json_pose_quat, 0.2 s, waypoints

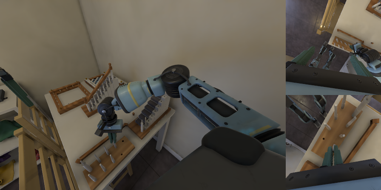R 471 -28 104, -23 13 -96, 47 88 1, 6. L 440 175 451, 0 0 -100, 47 -88 0, 110. Base. Head -29 38. Camera 173 -42 609, 69 -39 -62, -49 -87 0
{"right": {"position": [0.471, -0.028, 0.104], "rotation": [0.130, -0.240, -0.961, -0.037], "gripper": 0.006}, "left": {"position": [0.440, 0.175, 0.451], "rotation": [0.002, -0.971, -0.240, 0.001], "gripper": 0.110}, "base": [0.000, 0.000, 0.000], "head": [-0.512, 0.663]}

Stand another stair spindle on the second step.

{"right": {"position": [0.471, -0.028, 0.109], "gripper": 0.000}}
